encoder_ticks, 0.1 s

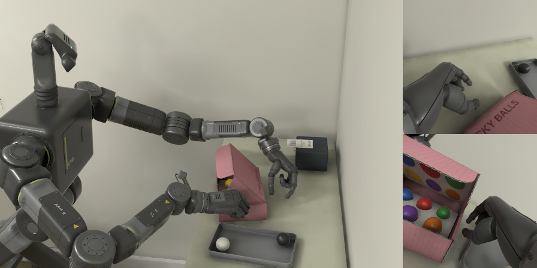R joints 71 34 -82 103 5 -47 86, 592 -14 850, 43 35 -83, 84 17 51, 4, tips 15 33 125, 16 60 126, 6 43 74, -10 40 66, -22 39 60. L joints 69 16 -31 45 66 -64 17, 700 119 838, -16 -63 -76, -99 8 14, 21, tips 15 -22 125, 16 -71 126, 7 -44 74, -10 -40 66, -21 -39 60. Torso joints 211. Base. Camera 746 -1181 1727, -19 87 -46, 98 19 -5
2856,2432,1111,3224,2101,1512,3030,4,15,33,125,16,60,126,6,43,74,-10,40,66,-22,39,60,2828,2226,1691,2563,2801,1315,2238,21,15,-22,125,16,-71,126,7,-44,74,-10,-40,66,-21,-39,60,211,0,0,2048

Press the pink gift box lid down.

2854,2432,1111,3224,2096,1515,3030,3,15,33,125,16,60,126,6,43,74,-10,40,66,-21,39,60,2828,2226,1691,2563,2801,1315,2238,21,15,-22,125,15,-71,126,7,-44,74,-10,-40,65,-21,-39,60,211,0,0,2048
